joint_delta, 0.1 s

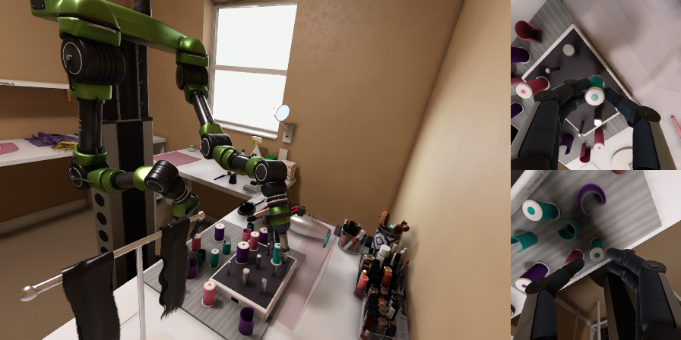R joints 1 -18 128 -148 85 -51, 377 -166 103, 0 0 -100, -58 -82 0, 33, tips 0 -26 145, 12 24 146, -12 25 146. L joints -30 42 56 6 -60 155, 690 -118 153, 10 13 -99, 64 -77 -4, 17, tips 0 18 145, 12 -16 146, -12 -16 146. Torso joints 616. Base. Camera 811 -703 593, -34 88 -32, 91 40 12

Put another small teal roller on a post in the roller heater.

R500497494501492495501t500500500i500500500m500500500 L502501489507507498485t500492497i500506498m500509497 B500500500
